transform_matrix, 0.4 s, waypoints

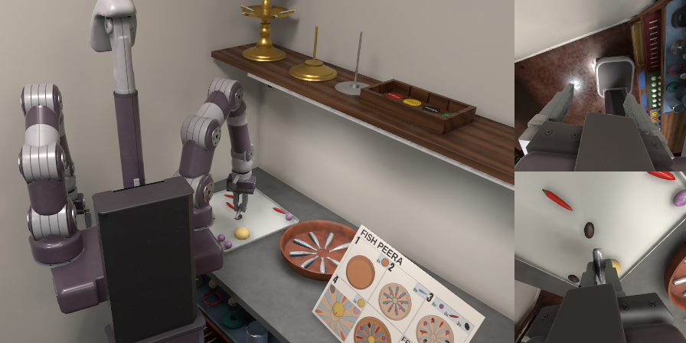R 269 -442 89, 0 2 -100, -59 -81 -2, 19. L 293 128 136, -1 0 -100, -26 -97 0, 94. Base. Camera -1173 247 1118, 78 -40 -48, -45 -89 3
right matrix: 0.807 -0.590 0.004 0.269 -0.590 -0.807 0.017 -0.442 -0.007 -0.016 -1.000 0.089; gripper: 0.019
left matrix: 0.965 -0.262 -0.007 0.293 -0.262 -0.965 -0.002 0.128 -0.006 0.004 -1.000 0.136; gripper: 0.094
base: 0.000 0.000 0.000

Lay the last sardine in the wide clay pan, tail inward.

right matrix: 0.367 -0.930 -0.001 0.172 -0.930 -0.367 0.014 -0.518 -0.013 -0.004 -1.000 0.088; gripper: 0.017
left matrix: 0.965 -0.262 -0.006 0.293 -0.262 -0.965 -0.001 0.128 -0.006 0.002 -1.000 0.136
